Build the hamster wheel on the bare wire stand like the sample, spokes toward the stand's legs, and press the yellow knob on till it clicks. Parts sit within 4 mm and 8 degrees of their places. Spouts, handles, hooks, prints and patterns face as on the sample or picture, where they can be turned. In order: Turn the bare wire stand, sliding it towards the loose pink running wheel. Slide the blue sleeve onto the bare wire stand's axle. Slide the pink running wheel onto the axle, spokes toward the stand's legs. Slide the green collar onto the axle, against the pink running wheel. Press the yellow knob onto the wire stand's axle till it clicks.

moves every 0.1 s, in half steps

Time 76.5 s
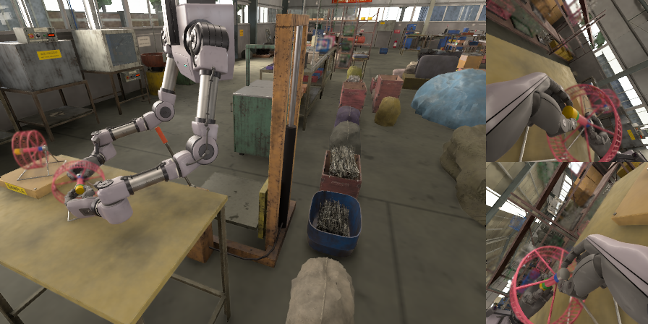C529 R343633454550500413414514451012t514527624i522564625m505544567r489540559l473538555e404597546 L357631430450501587584476548023t514473624i522435626m505435625r489460559l473462554e466597442

Rt501494500i501507500m500500502r500500502l500500501 L501500498t500506500i501492499m500493500r500500502l500500502
R496500507t501491500i501509500m500500504r500500504l500500503 L504500493t501509500i501491499m500491500r500500505l500500503
R483500529t501490500i501510500m500500505r500500505l500500504 L517500471t501510500i501490500m500489500r500500505l500501504
R470498554t501492500i501508500m500500504r500500504 L532498446t500508500i501492500m500492500r500500504
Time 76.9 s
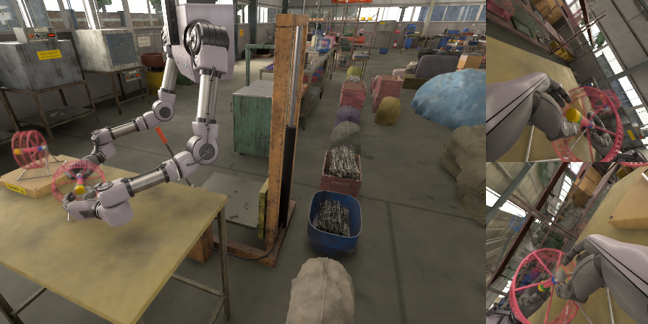C529 R341632458550500413414514451027t515518624i523575625m505544572r489540564l473538558e403597548 L360632425450501587584476548044t515483624i523424625m505424625r489460564l473463558e467597439

R458486575l500500502 L542484425r500500503l500500502
R454474582 L545472420t500502500
R471480553m500500501r500500501 L531478448
R490492515 L510492485
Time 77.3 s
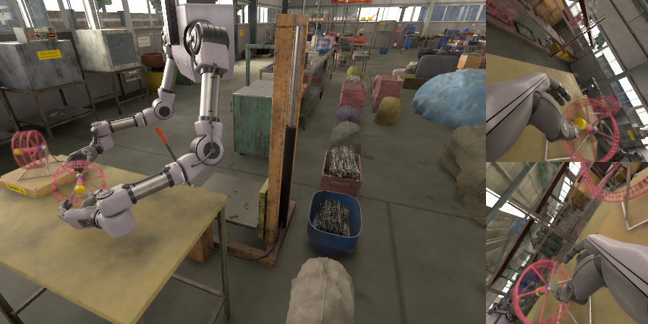C529 R333629472550500413414514451032t515514624i523578625m505544574r489540566l473538559e400598559 L367627412450501587584476548050t515486624i523421625m505421625r489460566l473462559e472592429

hold
hold
hold
hold
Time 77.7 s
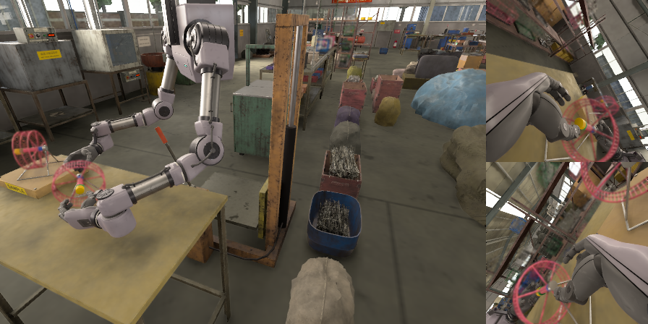C529 R333629472550500413414514451032t515514624i523578625m505544574r489540566l473538559e399598559 L367627412450501587584476548050t515486624i523421625m505421625r489460566l473462559e472592429

hold
hold
hold
hold
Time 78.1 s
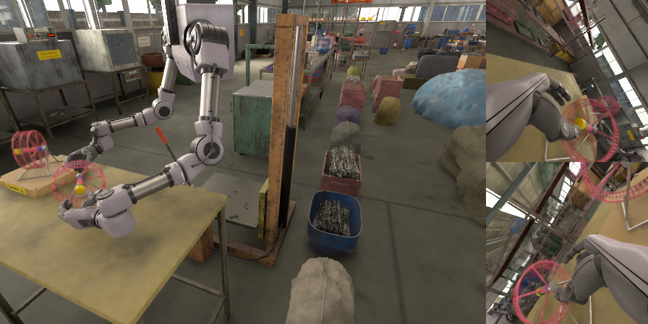C529 R333629472550500413414514451032t515514624i523578625m505544574r489540566l473538559e399598559 L367627412450501587584476548050t515486624i523421625m505421625r489460566l473462559e472592429

done
